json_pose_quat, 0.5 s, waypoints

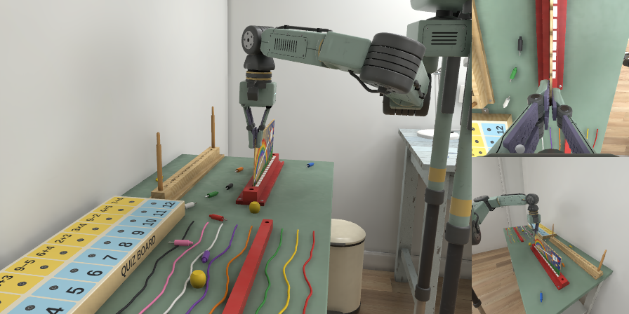R 592 118 914, 3 0 -100, -100 0 -3, 2. Base. Camera 395 1236 1145, 21 -95 -23, -98 -22 0
{"arm": {"position": [0.592, 0.118, 0.914], "rotation": [0.011, -0.708, 0.706, -0.013], "gripper": 0.002}, "base": [0.000, 0.000, 0.000]}

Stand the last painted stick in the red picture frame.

{"arm": {"rotation": [0.010, -0.708, 0.706, -0.012], "gripper": 0.029}}
